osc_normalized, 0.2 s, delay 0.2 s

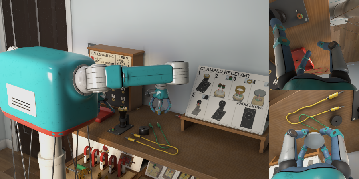R 481 -281 177, 0 1 -100, 88 47 1, 42, tips 0 -28 123, 28 0 123, 0 28 123, -28 0 123. L 385 72 108, 0 0 -100, -83 -56 0, 28, tips 0 21 123, 93 0 112, 0 -21 123, -96 0 109. Base. Camera -809 -1094 800, 76 57 -32, 61 -79 1

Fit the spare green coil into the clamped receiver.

[0.000, 0.000, 0.000, 0.000, 0.000, 0.000, 0.56, 0.000, 0.000, 0.000, 0.000, 0.000, 0.000, 0.000, 0.000, 0.000, 0.000, 0.000, 0.000, 0.038, -0.179, -0.095, 0.008, 0.004, -0.082, 0.59, 0.000, 0.000, 0.000, 0.000, 0.000, 0.000, 0.000, 0.009, 0.000, 0.000, 0.000, 0.000, 0.000, 0.000, 0.000]
